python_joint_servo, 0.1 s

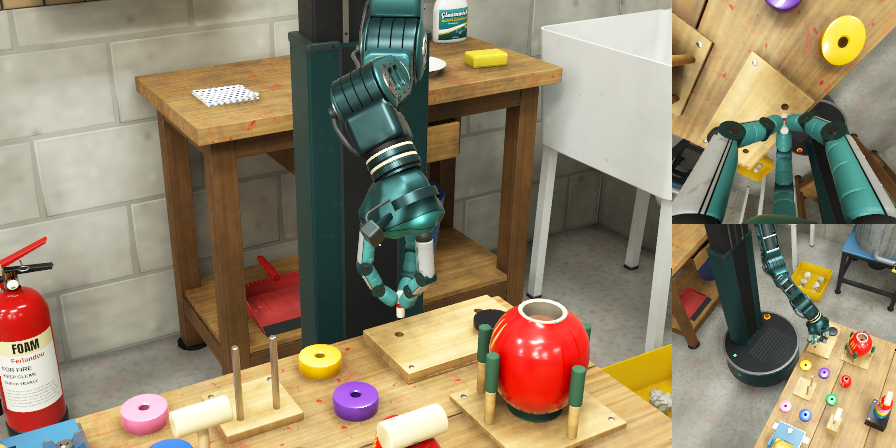R joints 31 17 82 30 -72 131, 490 -186 74, 0 0 -100, -96 -27 0, 5, tips 0 -10 152, 9 5 152, -10 6 152. Torso joints 778. Base. Camera 1359 -576 604, -86 30 -42, 34 94 -2
arm.servo_j([0.542, 0.298, 1.440, 0.516, -1.254, 2.288])
arm.gripper.move(0.005)
arm.move_thumb(0.000, -0.010, 0.152)
arm.move_index(0.009, 0.005, 0.152)
arm.move_middle(-0.010, 0.006, 0.152)
torso.move(0.778)
base.move(0.000, 0.000, 0.000)

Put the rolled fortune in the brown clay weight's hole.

arm.servo_j([0.515, 0.340, 1.549, 0.483, -1.378, 2.388])
arm.gripper.move(0.000)
arm.move_thumb(0.000, -0.004, 0.149)
arm.move_index(0.000, 0.000, 0.147)
arm.move_middle(0.000, 0.000, 0.146)
